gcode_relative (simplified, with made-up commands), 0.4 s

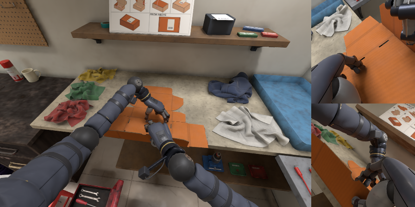R 444 78 906, 48 30 -82, 70 43 57, 27, tips 17 22 124, 23 64 123, 6 65 123, -10 40 64, -21 40 58. L 566 70 841, -20 -2 -98, 2 100 -2, 80, tips 16 2 124, 24 -93 125, 6 -93 125, -10 -40 66, -22 -39 60. Base. Head 8 44. Camera 126 11 1394, 72 10 -69, 14 -99 0

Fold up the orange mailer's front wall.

T1 G91 G1 X39.1 Y-3.8 Z-11.3 A-2.0 B3.1 C-6.8 S0.0
T1 M100 (thumb) 1.0 6.9 -3.3
T1 M100 (index) -0.6 -4.2 -1.2
T1 M100 (middle) 0.0 -4.2 -1.6
T1 M100 (ring) 0.1 -0.1 -2.8
T1 M100 (little) 0.1 0.1 -2.5
T2 G91 G1 X0.0 Y0.0 Z0.0 A0.0 B0.0 C0.0 S64.6
T2 M100 (thumb) -1.2 -1.2 0.3
